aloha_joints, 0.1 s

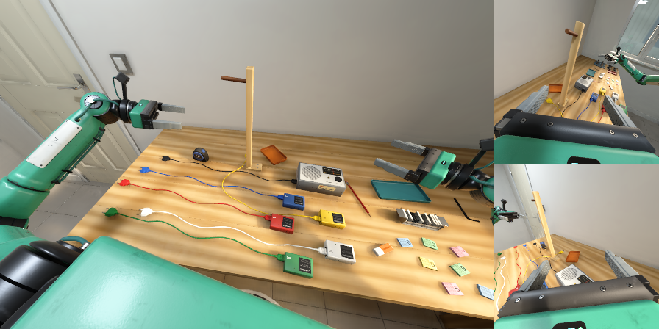R joints 26 56 -15 111 -68 42 -47, 611 -257 253, 53 84 -12, 85 -53 7, 110. L joints 2 70 17 110 -47 59 -47, 524 382 306, 46 -86 -22, -87 -48 8, 110. Torso joints 578. Camera 131 26 571, 67 22 -71, 31 -95 0
[0.028, 1.219, 0.303, 1.926, -0.812, 1.031, -0.824, 1.00, 0.449, 0.972, -0.256, 1.941, -1.189, 0.731, -0.815, 1.00, 0.578]

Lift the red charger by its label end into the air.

[0.025, 1.228, 0.296, 1.941, -0.819, 1.028, -0.818, 0.97, 0.449, 0.978, -0.265, 1.954, -1.195, 0.742, -0.814, 1.00, 0.578]
